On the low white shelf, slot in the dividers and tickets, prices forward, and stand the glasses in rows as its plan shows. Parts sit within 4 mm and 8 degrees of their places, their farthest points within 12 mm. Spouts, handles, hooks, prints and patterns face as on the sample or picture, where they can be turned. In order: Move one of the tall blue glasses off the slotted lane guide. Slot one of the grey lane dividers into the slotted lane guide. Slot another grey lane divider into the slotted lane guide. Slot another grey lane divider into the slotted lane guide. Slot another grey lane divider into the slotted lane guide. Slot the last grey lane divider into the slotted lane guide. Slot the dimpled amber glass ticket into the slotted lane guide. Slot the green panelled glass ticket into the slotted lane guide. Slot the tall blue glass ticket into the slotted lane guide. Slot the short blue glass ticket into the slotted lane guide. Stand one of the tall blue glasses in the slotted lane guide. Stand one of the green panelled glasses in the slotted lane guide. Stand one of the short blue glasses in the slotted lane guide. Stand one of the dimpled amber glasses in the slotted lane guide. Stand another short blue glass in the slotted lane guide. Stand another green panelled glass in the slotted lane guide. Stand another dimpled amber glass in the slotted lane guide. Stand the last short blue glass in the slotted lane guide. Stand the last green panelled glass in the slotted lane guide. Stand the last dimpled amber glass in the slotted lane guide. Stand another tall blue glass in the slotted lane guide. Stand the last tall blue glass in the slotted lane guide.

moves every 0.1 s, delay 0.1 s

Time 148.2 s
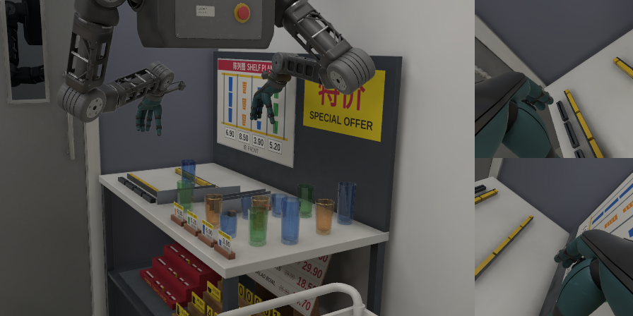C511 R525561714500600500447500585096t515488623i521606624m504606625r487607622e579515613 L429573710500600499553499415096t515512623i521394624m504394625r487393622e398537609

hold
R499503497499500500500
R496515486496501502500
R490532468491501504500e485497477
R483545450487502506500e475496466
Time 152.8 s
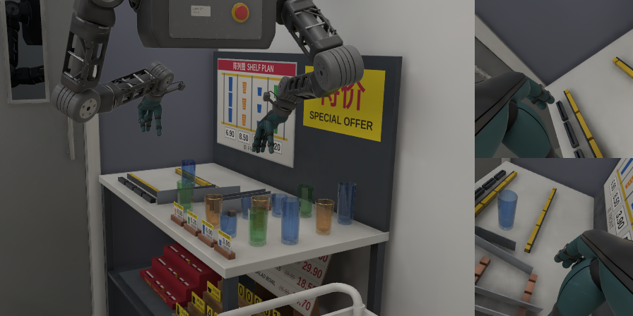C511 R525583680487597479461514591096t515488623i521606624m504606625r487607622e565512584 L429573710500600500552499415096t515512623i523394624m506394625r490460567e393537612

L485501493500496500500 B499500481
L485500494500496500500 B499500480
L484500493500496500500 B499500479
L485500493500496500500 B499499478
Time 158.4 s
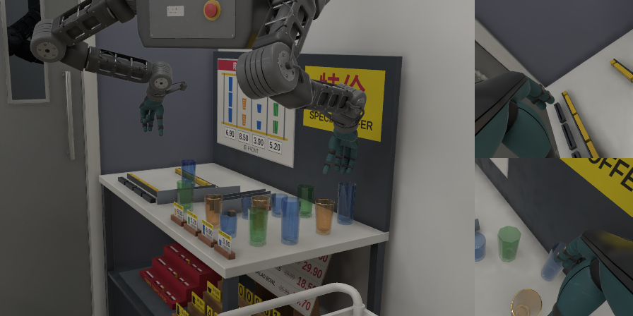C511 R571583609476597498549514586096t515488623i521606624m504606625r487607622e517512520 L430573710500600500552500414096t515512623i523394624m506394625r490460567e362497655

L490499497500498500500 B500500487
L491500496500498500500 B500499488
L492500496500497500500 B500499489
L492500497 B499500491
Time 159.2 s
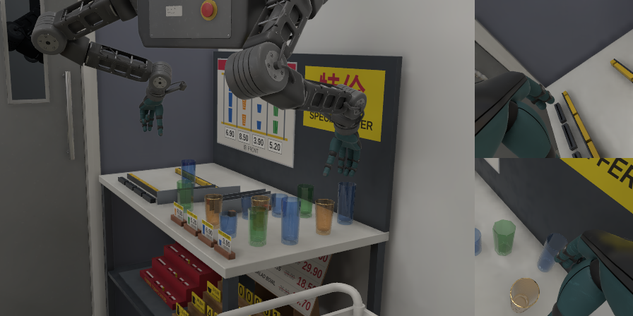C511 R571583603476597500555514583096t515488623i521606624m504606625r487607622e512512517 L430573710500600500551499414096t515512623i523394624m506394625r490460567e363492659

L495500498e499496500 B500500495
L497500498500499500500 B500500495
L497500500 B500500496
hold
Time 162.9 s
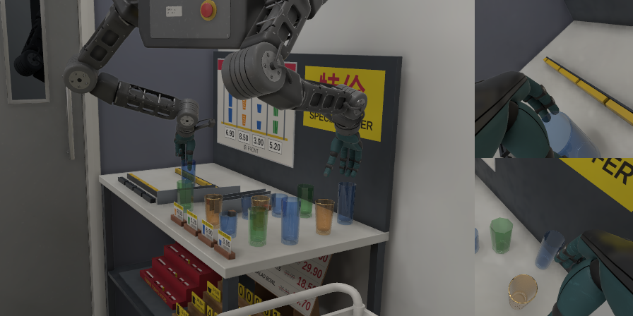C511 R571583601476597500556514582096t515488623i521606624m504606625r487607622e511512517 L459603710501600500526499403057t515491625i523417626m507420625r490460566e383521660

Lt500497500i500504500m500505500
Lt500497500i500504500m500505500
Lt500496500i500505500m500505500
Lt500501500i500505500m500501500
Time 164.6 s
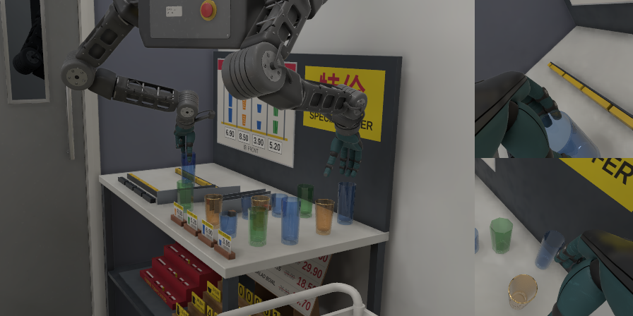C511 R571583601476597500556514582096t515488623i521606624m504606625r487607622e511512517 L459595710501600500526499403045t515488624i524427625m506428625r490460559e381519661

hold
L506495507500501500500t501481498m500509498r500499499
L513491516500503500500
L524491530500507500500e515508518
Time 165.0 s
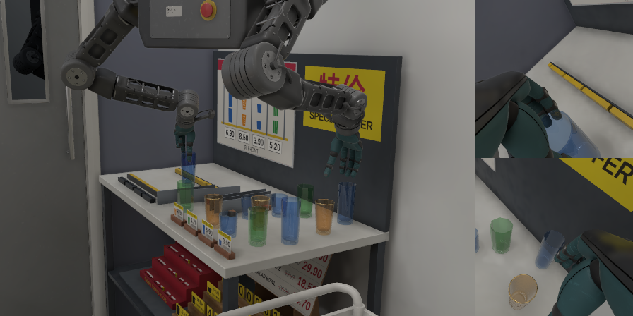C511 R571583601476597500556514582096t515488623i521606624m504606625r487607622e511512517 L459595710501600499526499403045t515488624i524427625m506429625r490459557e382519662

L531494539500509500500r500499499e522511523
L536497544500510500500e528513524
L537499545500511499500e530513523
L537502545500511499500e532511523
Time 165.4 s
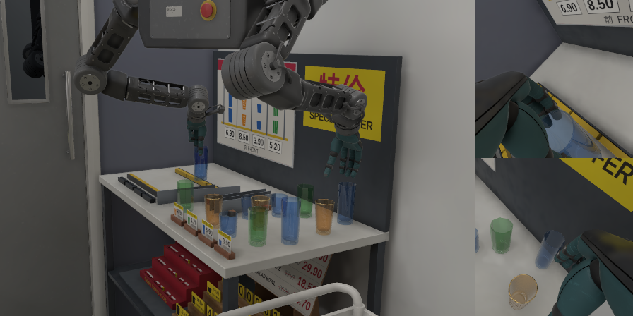C511 R571583602476597500556514582096t515488623i521606624m504606625r487607622e510512517 L471592724500600499515499401044t515488624i524427625m506430625r490457556e390523670

L536504545501511499500e533510523
L533507541501509500500e533508520
L527511534501508500500e529506516
L518514522500505499500
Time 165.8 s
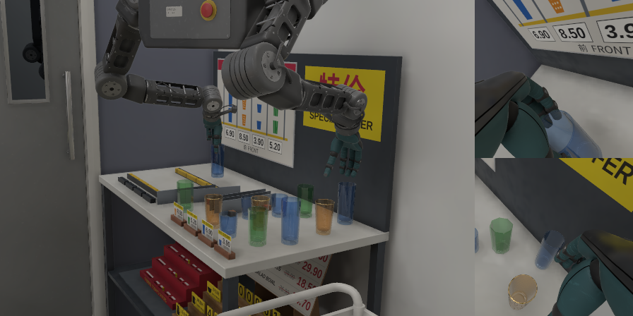C511 R571583602476597500556514582096t515488623i521606624m504606625r487607622e510512517 L485594742501600500501500400044t515488624i524427625m506430625r490457556e403528679

L509516510500503499500
L502512502
hold
hold
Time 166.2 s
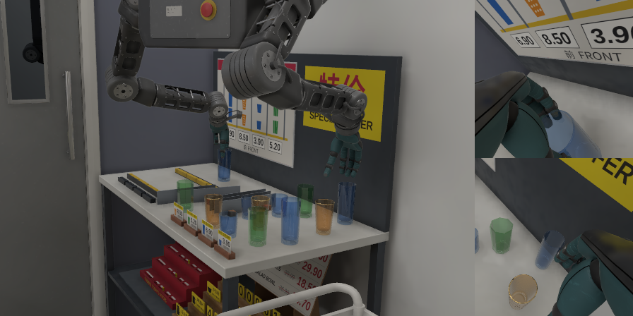C511 R571583601476597500556514582096t515488623i521606624m504606625r487607622e511512517 L490600748501600500495500400044t515488624i524427625m506430625r490457556e409529681

hold
hold
L499503500500500501500
L499506500
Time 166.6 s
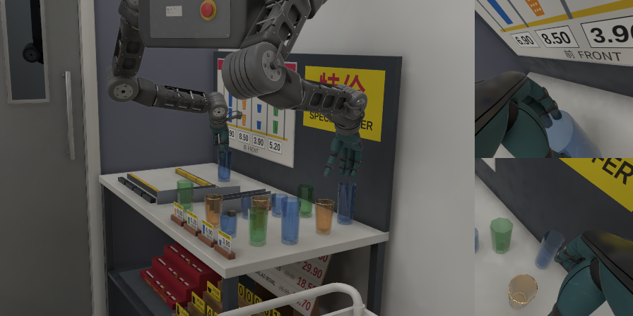C511 R571583601476597500556514582096t515488623i521606624m504606625r487607622e511512517 L490600748502600500495500400044t515488624i524427625m506430625r490457556e409529681

L499508500t502481497i498510498m500508497
L500507500t502485499i499508499m500506498
L500505500t501495500i500503500m500502500
Lt500501500i500499500m500499500
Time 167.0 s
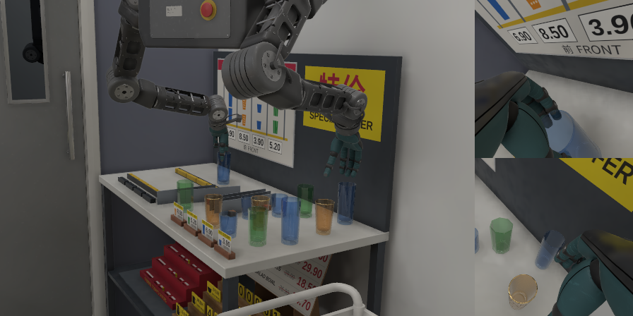C511 R571583602476597500556514582096t515488623i521606624m504606625r487607622e511512517 L489603748501600500495500400044t516488625i524427626m507430625r490457556e410530681

Lt499503500i500497500m500497500
Lt499505500i500495500m500495500
Lt500508500i500488500m500485500r500502504
Lt500503500i500490500m500488500r500503506
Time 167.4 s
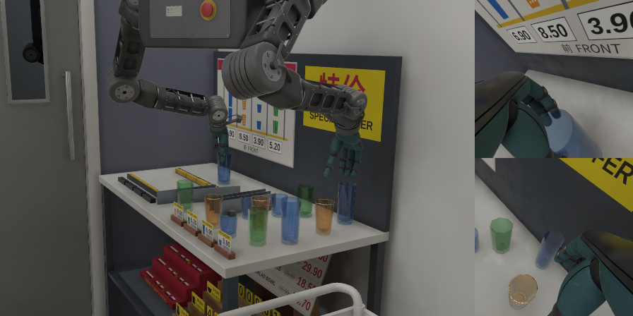C511 R571583601476597500556514582096t515488623i521606624m504606625r487607622e511512517 L489603748501600500495500400053t515492625i524423626m507425625r490457556e410530681

Lt500498500i500494500r500502508
hold
Lr500500504
hold
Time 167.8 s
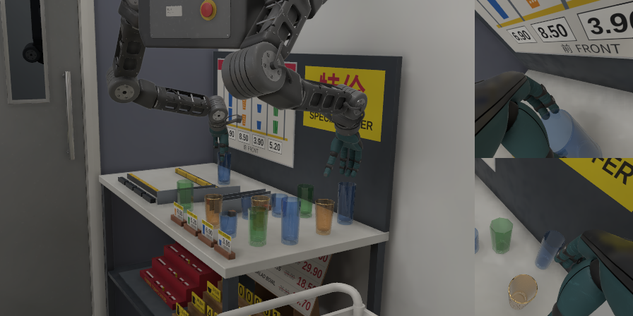C511 R571583601476597500556514582096t515488623i521606624m504606625r487607622e511512517 L489603748501600500495500400063t515492625i524415626m507415625r490460564e410530681

hold
L500489499
L500479497501500501500t500495500i500505500m500506500
L499475491502498501500t500489500i500511500m500512500
L497481481502496502500t500489500i500511500m500512500
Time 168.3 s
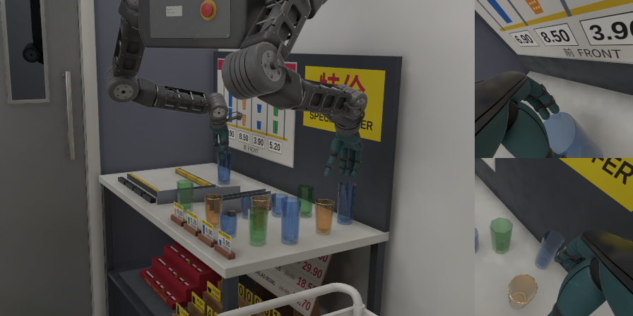C511 R571583601476597500556514582096t515488623i521606624m504606625r487607622e511512517 L489599748500600500495500400060t515491625i524416626m507416625r490460566e409529681

L496490465503494503500t500490500i500513500m500512500e491503488
L495499453504492504500t500490500i500513500m500512500
L495505445505490505500t500490500i499507500m500511500
L495508443505490505500t500490500i499507500m500506500
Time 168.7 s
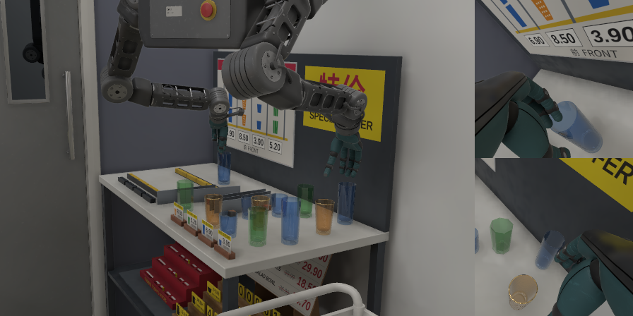C511 R571583602476597500556514582096t515488623i521606624m504606625r487607622e511512517 L488594736496600504503505400031t515478625i524432626m507432626r490460566e406530676

L495509443505490505500t500495500m500503500
L494511443505490505500t500498499i500503499m500502499e505512471
L494513443505489505500t500498500m500501500e508512471
L494517445505490505500t500499500e510512471
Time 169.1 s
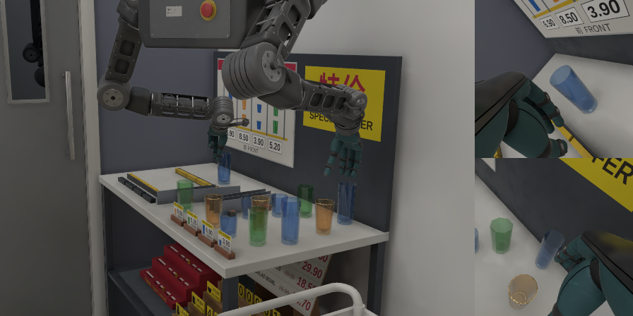C511 R571583601476597500556514582096t515488623i521606624m504606625r487607622e511512517 L485598713489599510516512402015t515469625i523439626m507439625r490460566e407536664

L495522450505491504500m500499500e513511471
L496527458504492504500
L498528471503494503500
L499525485
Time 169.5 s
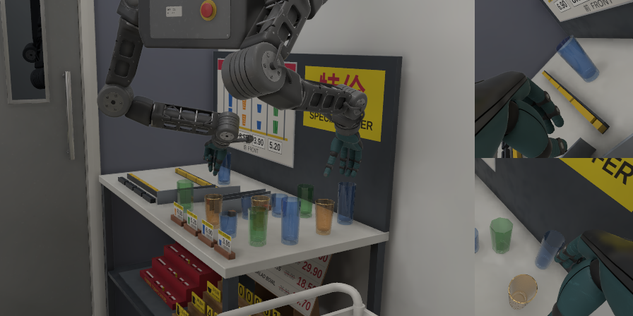C511 R571583601476597500556514582096t515488623i521606624m504606625r487607622e511512517 L483606693482597515528520406015t515468625i523439625m507439625r490460566e411540653

L499516495
hold
hold
hold
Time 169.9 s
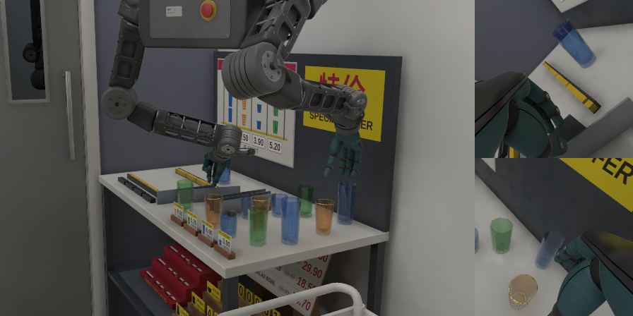C511 R571583602476597500556514582096t515488623i521606624m504606625r487607622e511512517 L483613689480597516530522407015t515468625i523439625m507438625r490460566e414541649

L500508499
L501516499
L501520499
L501517500
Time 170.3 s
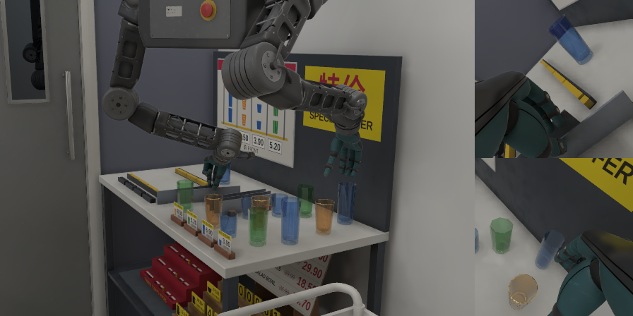C511 R571583601476597500556514582096t515488623i521606624m504606625r487607622e511512517 L483617689480597516530522407015t515468625i523439625m507438625r490460566e415542649

L500511500
hold
hold
Lt500494499i500504500m500505500
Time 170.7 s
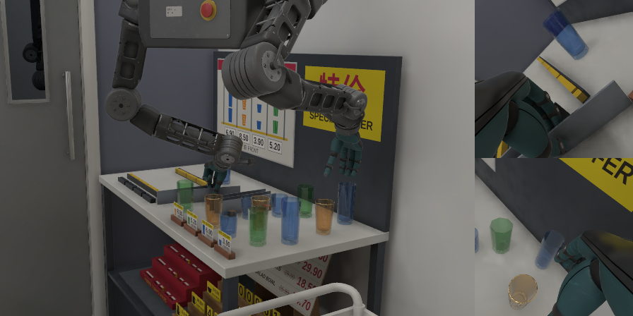C511 R571583601476597500556514582096t515488623i521606624m504606625r487607622e511512517 L483621689480597516530522407015t515468625i523439625m507438625r490460566e417542649

hold
Lt500495500i500504500m500505500
Lt500497500i500504500m500505500
Lt500497500i500504500m500505500
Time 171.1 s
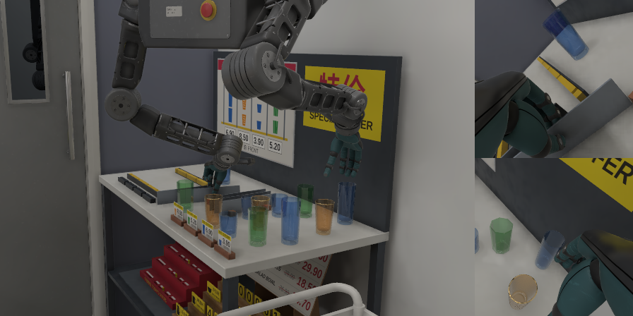C511 R571583601476597500556514582096t515488623i521606624m504606625r487607622e511512517 L483620689480597516530522407004t515463624i524443625m507444625r490460566e417542649

Lt500496500i500504500m500505500
Lt500501500i500505500m499500500
Lt500497499i500501500m499502499
Lt501490496i499503498m499505497r500499498
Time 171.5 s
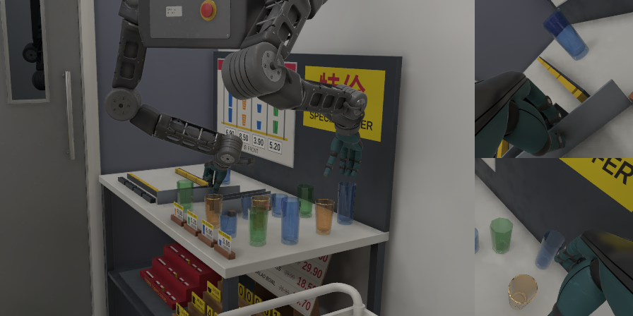C511 R571583602476597500556514582096t515488623i521606624m504606625r487607622e511512517 L483620689480597516530522407001t515463625i524447626m506446626r490460566e417542649

Lt502483494i498505497m500508496r500500497
L500499500t502483493i498506497m500508496r500500497
L500492500t501484494i498507497r500500497
L500485500r500500497
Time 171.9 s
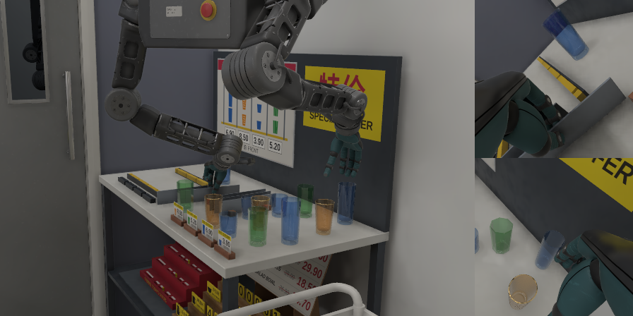C511 R571583601476597500556514582096t515488623i521606624m504606625r487607622e511512517 L483620689480597516530522407000t516460624i523446625m507447625r490460563e417542649

L500482500r500500497e493498504
L500483500r500500497
L500489500
Lr500499498
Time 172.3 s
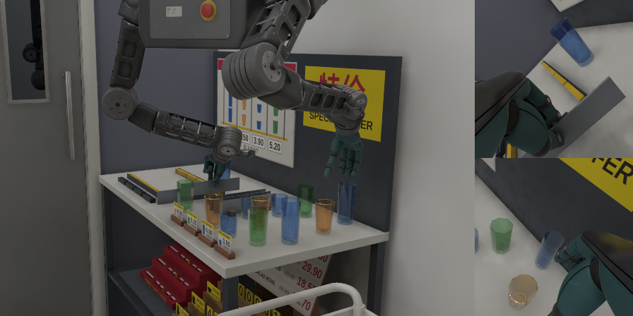C511 R571583602476597500556514582096t515488623i521606624m504606625r487607622e511512517 L483613689480597516530522407000t515460624i523446625m507447625r490460559e415542650

hold
hold
Lr500499498
L500496501
L498486504
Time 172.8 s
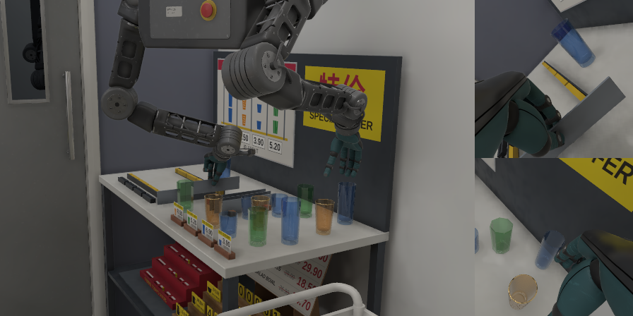C511 R571583601476597500556514582096t515488623i521606624m504606625r487607622e511512517 L483613689480597516530522407000t515460624i523446625m507447625r490458557e414541650

L494478509499499500500
L487476518
L480480528499498500500
L473485538498498499500e476487519
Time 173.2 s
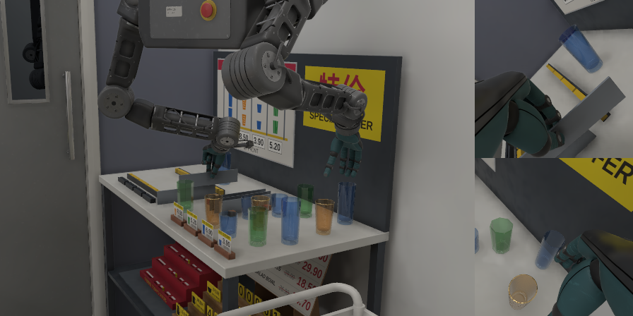C511 R571583601476597500556514582096t515488623i521606624m504606625r487607622e511512517 L480606692480597515531521407000t515460624i523446625m507447625r490458556e411540651

L469491544498498499500e476485522
L467496547498498500500e478485521
L468500546498497500500e481486518
L468501546498497499500e483485518
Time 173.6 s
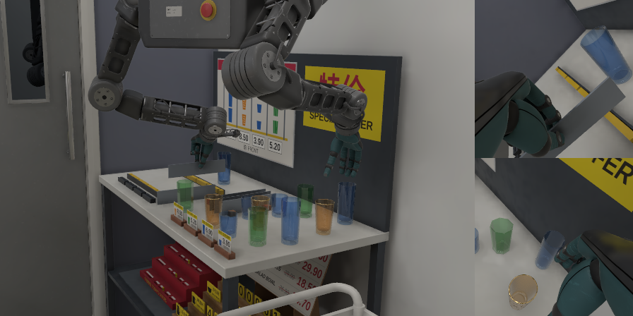C511 R571583602476597500556514582096t515488623i521606624m504606625r487607622e511512517 L469602708480597512533518407000t515460624i523446625m507447625r490458556e401535659

L468501546498497499500e484485518
L467501546498498500500
L468502546498498500500
L468503546498497499500
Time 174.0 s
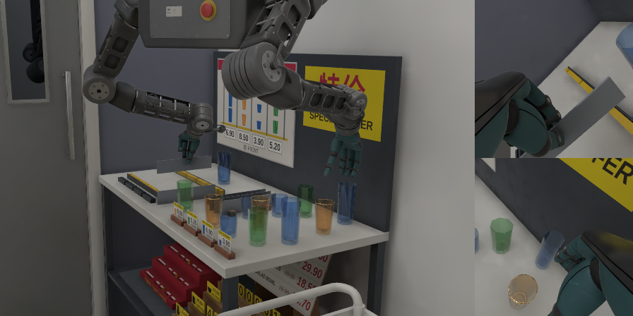C511 R571583602476597500556514582096t515488623i521606624m504606625r487607622e511512517 L456603726481598508537515408000t515460624i523446625m507447625r490458556e395529666

L468504546498497499500
L468507545498498499500e496489517
L469510543498498500500
L473514538498498500500
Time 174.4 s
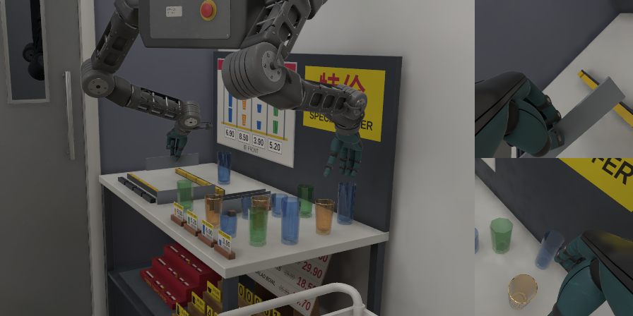C511 R571583601476597500556514582096t515488623i521606624m504606625r487607622e511512517 L443605744481598504540512409000t515460624i523446625m507447625r490458556e392525672

L480518528
L489520516499499499500
L496518506
L499510501
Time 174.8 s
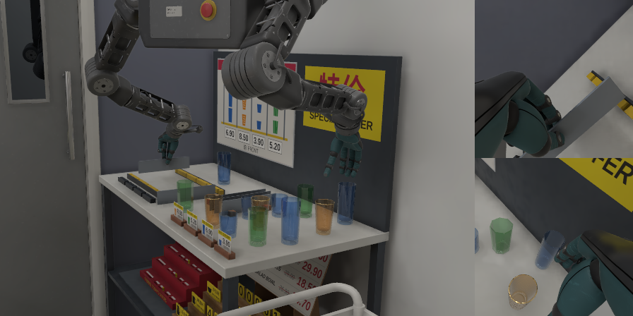C511 R571583602476597500556514582096t515488623i521606624m504606625r487607622e511512517 L434611757482598501543509410000t515460624i523446625m507447625r490458556e395525676

hold
hold
hold
L500502500501500501500
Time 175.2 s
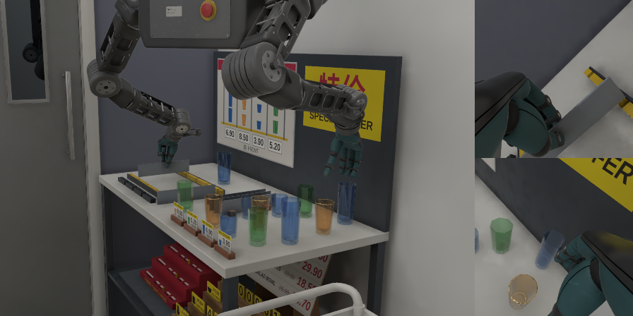C511 R571583602476597500556514582096t515488623i521606624m504606625r487607622e511512517 L434614757482598501543509410000t515460624i523446625m507447625r490458556e397525676

L499505499
L500507499
L500507499
L500508500
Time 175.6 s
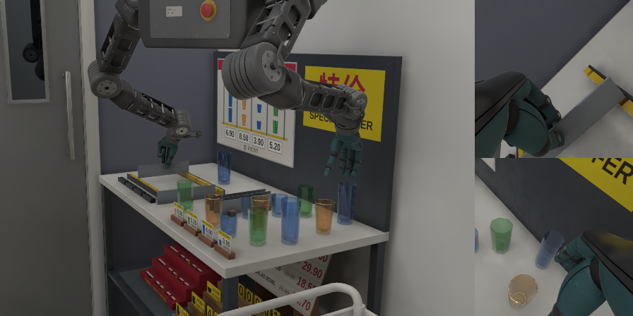C511 R571583601476597500556514582096t515488623i521606624m504606625r487607622e511512517 L434615757481598502543510410000t515460624i523446625m507447625r490458556e397526675

L500509500
L500510500
L501513498
hold
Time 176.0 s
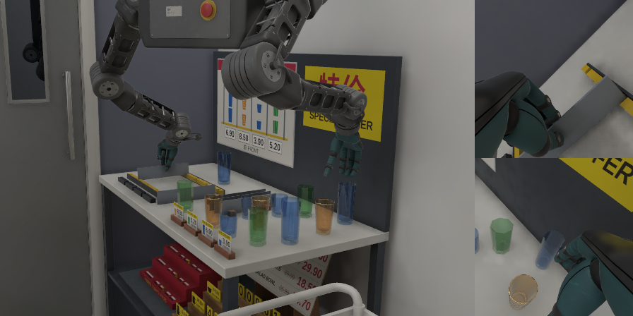C511 R571583602476597500556514582096t515488623i521606624m504606625r487607622e511512517 L434618757481598502543510410000t514460624i523447625m507447625r490458556e399527675

hold
hold
hold
L500502498t504477489i498511495m498513493r500499501
L500500498t504478491i498510496m498512494
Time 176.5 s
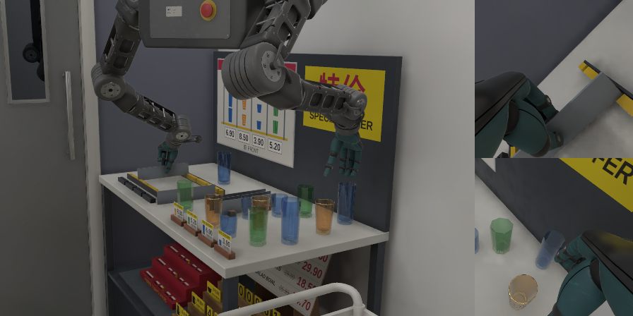C511 R571583602476597500556514582096t515488623i521606624m504606625r487607622e511512517 L434619757481598503543510410000t514460624i523446625m507447625r490458556e400528675

Lt501493498i500504499m500504498r499500500
Lt500502500i500499500m501499500r500501499
Lt500504500i500497500m501497500
Lt500505500i500495500m501495500
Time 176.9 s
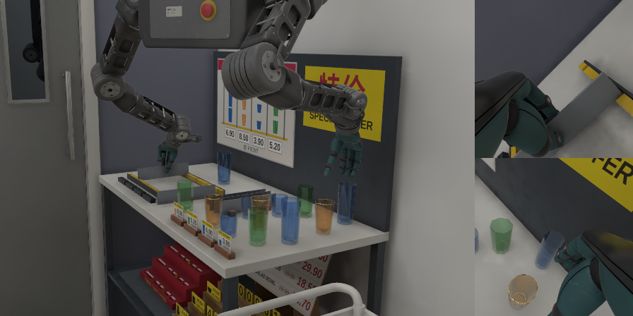C511 R571583602476597500556514582096t515488623i521606624m504606625r487607622e511512517 L434619757481598502543510410000t514461624i523445625m507446626r490458556e400528675

Lt500508501i500493500m500491500r500501505
Lt500505501i501495500m500494500
Lm499497500r500501505
L500498501t501501500r500501506
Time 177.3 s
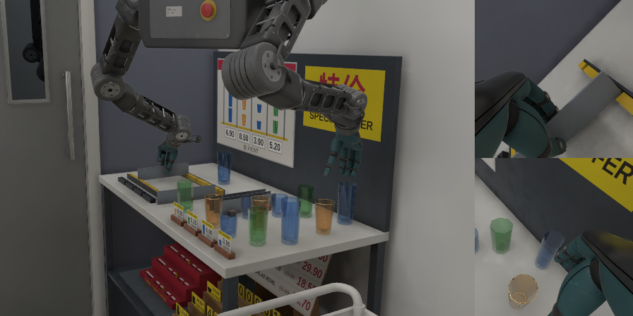C511 R571583601476597500556514582096t515488623i521606624m504606625r487607622e511512517 L434619756481598502543510410015t514468624i523438625m507438625r490459560e400528675

L500490501
L500482500r500500504
L499478500
L499481500501500499500e487490503
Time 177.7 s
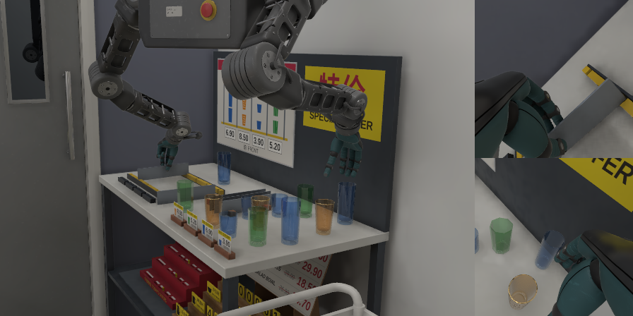C511 R571583602476597500556514582096t515488623i521606624m504606625r487607622e511512517 L434615757481598502543510410015t515468624i524438625m506438625r490460566e398527675

L499487501501499497500e490492502
L498495500501498496500
L498499500501497495500
L499501499501497495500
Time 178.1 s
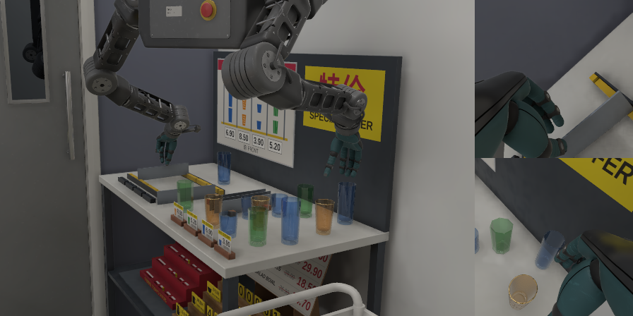C511 R571583602476597500556514582096t515488623i521606624m504606625r487607622e511512517 L433610757485599503545510411015t515468624i524438625m506438625r490460566e394524675

L499500501501498495500
L499500500501498496500
L499500500501498496500
L500500500501498496500
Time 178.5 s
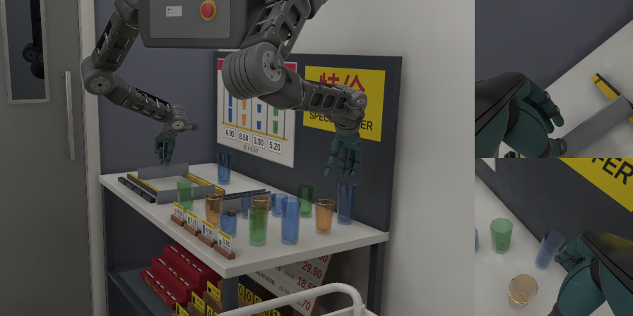C511 R571583602476597500556514582096t515488623i521606624m504606625r487607622e511512517 L433610757491600504548508413015t515468624i524438625m506438625r490460566e392523674

L499500501501499496500
L499500500501499497500
L499500500501499498500
hold
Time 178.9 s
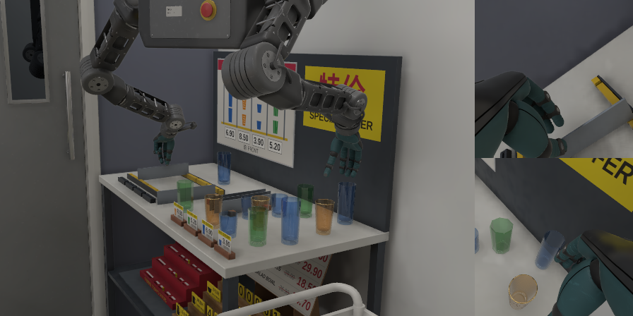C511 R571583602476597500556514582096t515488623i521606624m504606625r487607622e511512517 L433610757496600506550507414015t515468624i524438625m506438625r490460566e391523673

L500500500
Lt500495500i500504500m500505500
hold
Lt500495500i500504500m500505500
Lt500496500i500504500m500506500
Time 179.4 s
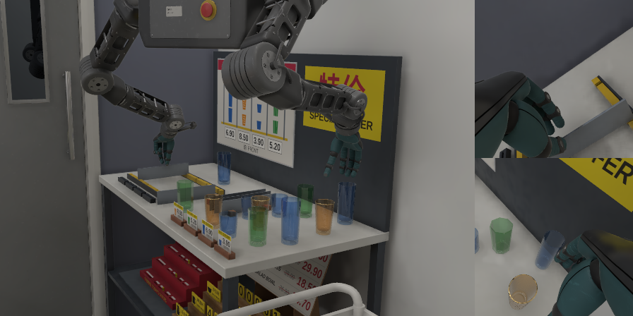C511 R571583601476597500556514582096t515488623i521606624m504606625r487607622e511512517 L433610757496600506550507414009t515465624i524441625m506442626r490460566e391523673

Lt500496500i500504500m500505500
Lt500496500i500505500m500505500
L500501500t500495500i500505500
L500506500t500497499i499501500m500502499
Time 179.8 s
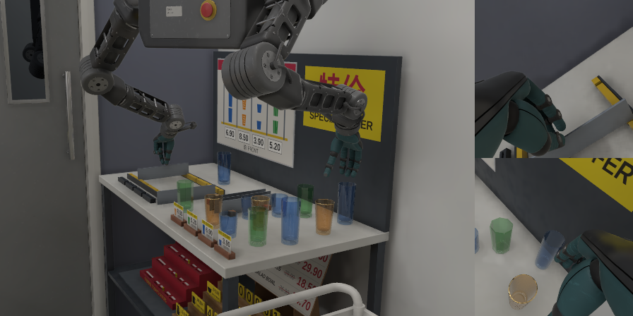C511 R571583601476597500556514582096t515488623i521606624m504606625r487607622e511512517 L433610757496600506550507414000t515460624i524446625m506448626r490460566e391523673

L501511499t501485494i498507497m499508496r500500498
L501514498t503474487i497512494m499513492r500500497
L501516497t502480492i498510496m499511495
L501520495t502488496i498506498m501508497r500500497
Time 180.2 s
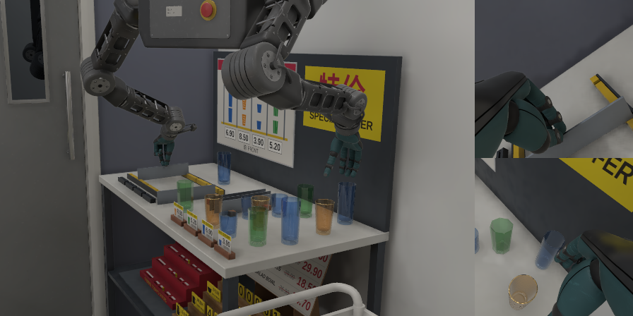C511 R571583602476597500556514582096t515488623i521606624m504606625r487607622e511512517 L433613757496600507550507414000t515455623i523449625m505450625r490460564e393524673

L501521493t502487495r500500497
L502522493t502486494
L503527491t502485494i498508497m499508497r500499498
L502528491t503484493m499508496
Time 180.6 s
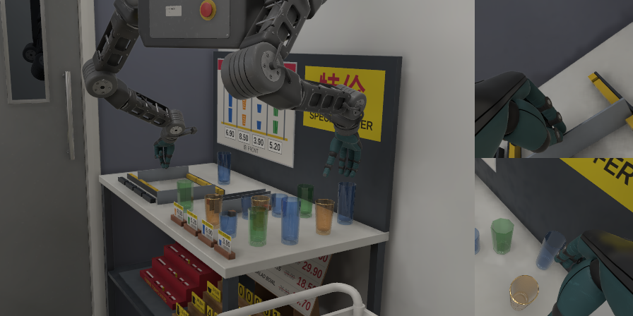C511 R570583602476597500556514582096t515488623i521606624m504606625r487607622e511512517 L433615758496600507550508414000t514456623i523449625m506451624r490460561e395526672

L502527491t503483493i498508496m500509496
L502502497500500500500t504482492i498508496
Lt504481492m499510496
Lt502483493m497509496r500500499
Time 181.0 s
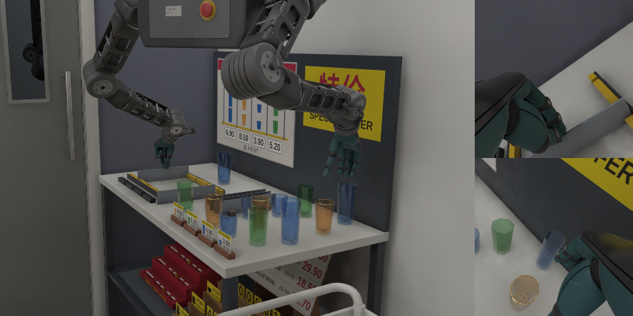C511 R570583602476597500556514582096t515488623i521606624m504606625r487607622e511512517 L433615757496600507550508414000t516456623i523449625m508450624r490459560e394526672

L501503500m498509495
Lt503482492m500510495
L502499498t503480491i498509496
L503491496i498510496m497511494r500499499
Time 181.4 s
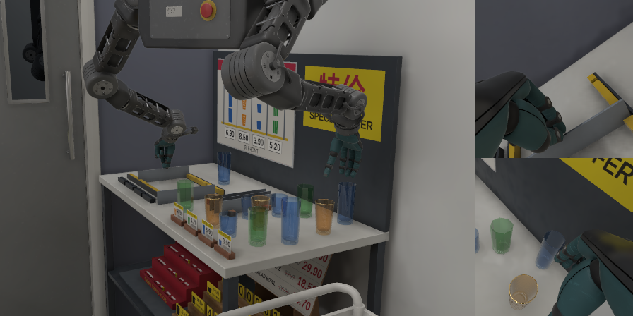C511 R571583602476597500556514582096t515488623i521606624m504606625r487607622e510512517 L434615758495600507550509414000t516455623i523449625m508451625r490459559e395526672

L505485489t501481491i498509496m497509494r500499500
L508484476t500494496i499502498m499500497r500501502
L513489461499501500500t500510501i500492500m501488501r500502506
L518493449t499517502i501489500m500485501r500502507e487496482
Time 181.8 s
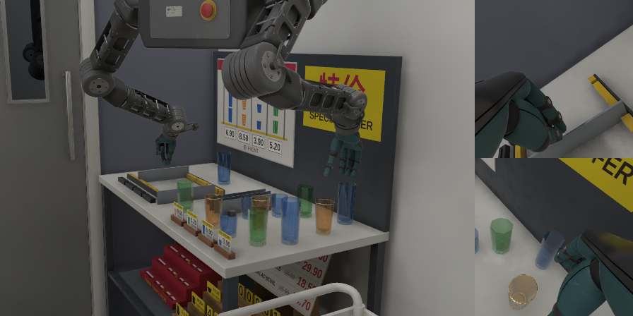C511 R571583602476597500556514582096t515488623i521606624m504606625r487607622e511512517 L436610753496600508550509414000t516454622i524447625m506451624r490458559e391525670

R500501500 L520495445
L521497443500501499500i500495501
L521500442
L521501442499501500500e498505477
